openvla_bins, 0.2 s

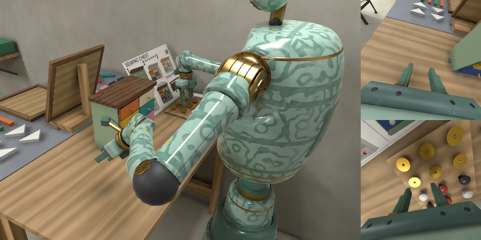R 32 -97 1478, 4 91 42, 67 -33 66, 50. L -254 117 968, -67 43 60, 44 -42 79, 41. Base. Camera 716, 5 -87 -49

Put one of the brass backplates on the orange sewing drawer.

119 135 125 130 125 126 116 128 128 128 128 128 128 94 128 128 128
